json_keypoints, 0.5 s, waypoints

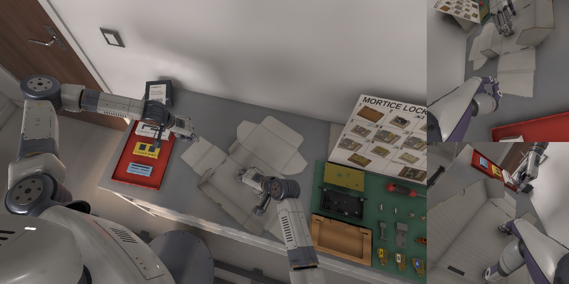R 507 -77 16, 2 2 -100, 3 100 2, 96, tips 16 -7 123, 21 106 124, 4 106 125, -13 107 122, -28 104 102. L 484 259 68, -1 24 -97, -66 73 18, 0, tips 32 -78 95, 29 -110 121, 5 -40 64, -10 -38 59, -22 -37 54. Base. Camera 246 -159 946, 31 31 -90, 65 -76 -4
{"right": {"points": [504.6, -79.3, 135.7, 505.1, -135.2, 14.8, 508.4, -19.3, 16.8], "thumb": [15.9, -7.0, 123.4], "index": [21.1, 105.7, 124.2], "middle": [4.1, 106.3, 125.2], "ring": [-12.5, 106.7, 121.6], "little": [-28.1, 104.4, 102.2]}, "left": {"points": [484.8, 230.7, 184.9, 477.3, 266.6, 70.2, 490.4, 251.9, 66.6], "thumb": [32.3, -77.7, 94.6], "index": [29.1, -109.6, 121.5], "middle": [5.3, -40.1, 64.1], "ring": [-10.0, -38.0, 58.8], "little": [-22.2, -37.1, 54.2]}, "base": [0.0, 0.0, 0.000]}

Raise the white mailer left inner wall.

{"right": {"points": [504.7, -76.8, 123.6, 503.4, -136.5, 4.5, 506.9, -20.8, 2.7], "thumb": [16.2, -7.9, 123.0], "index": [21.1, 105.6, 124.3], "middle": [2.5, 111.3, 125.5], "ring": [-12.6, 106.7, 121.6]}, "left": {"points": [463.9, 253.9, 144.0, 457.0, 301.3, 33.5, 469.7, 286.8, 28.3], "thumb": [32.8, -77.7, 94.4], "index": [28.5, -109.9, 121.3], "middle": [5.3, -40.3, 64.8], "ring": [-10.0, -38.0, 58.7], "little": [-22.1, -37.2, 54.1]}, "base": [0.1, -0.2, 0.000]}
